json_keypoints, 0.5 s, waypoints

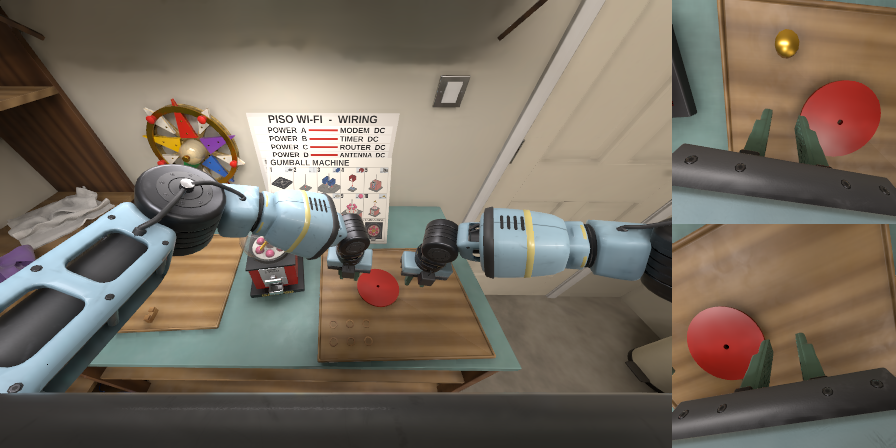R 463 -223 69, 14 -1 -99, -13 -99 -1, 30. L 486 -38 64, 14 -2 -99, -14 -99 0, 30. Base. Head 0 44. Camera 120 0 627, 72 0 -70, 0 -100 0
{"right": {"points": [445.7, -221.3, 187.7, 466.2, -198.3, 69.0, 459.5, -247.8, 68.8]}, "left": {"points": [469.3, -35.1, 182.6, 482.8, -62.6, 64.0, 489.8, -13.1, 63.8]}, "base": [0.0, 0.0, 0.000], "head": [0.000, 0.769]}

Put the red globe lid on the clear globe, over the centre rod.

{"right": {"points": [448.3, -217.2, 144.4, 469.0, -194.1, 25.8, 462.3, -243.6, 25.5]}, "left": {"points": [472.8, -34.6, 144.3, 486.4, -62.3, 25.7, 493.3, -12.7, 25.5]}, "base": [0.0, 0.2, 0.000]}
